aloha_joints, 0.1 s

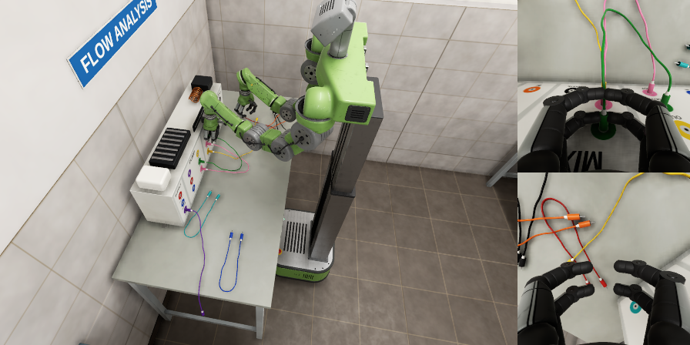R joints 25 -8 45 76 122 146 49, 446 -371 131, 0 0 -100, 68 74 0, 26, tips 18 -21 130, 18 21 131, -18 21 131, -18 -21 130. L joints -32 34 24 47 133 128 76, 571 -98 174, 5 0 -100, -1 100 0, 0, tips 18 6 131, 18 -5 133, -18 -10 130, -18 11 130. Torso joints 847. Base. Camera 136 975 1284, 11 -62 -78, -98 -17 0
[-0.555, 0.587, 0.418, 0.828, 2.316, 2.233, 1.328, 0.00, 0.018, 0.006, 0.131, 0.018, -0.005, 0.133, -0.018, -0.010, 0.130, -0.018, 0.011, 0.130, 0.445, -0.146, 0.780, 1.322, 2.121, 2.548, 0.849, 0.21, 0.018, -0.021, 0.130, 0.018, 0.021, 0.131, -0.018, 0.021, 0.131, -0.018, -0.021, 0.130, 0.847, 0.000, 0.000, 0.000]

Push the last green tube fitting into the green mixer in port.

[-0.559, 0.571, 0.435, 0.839, 2.302, 2.252, 1.319, 0.15, 0.018, 0.021, 0.131, 0.018, -0.020, 0.130, -0.018, -0.020, 0.130, -0.018, 0.020, 0.130, 0.537, -0.084, 0.645, 1.362, 2.173, 2.479, 1.128, 0.21, 0.018, -0.021, 0.130, 0.018, 0.021, 0.131, -0.018, 0.021, 0.131, -0.018, -0.021, 0.130, 0.847, 0.000, 0.000, 0.000]
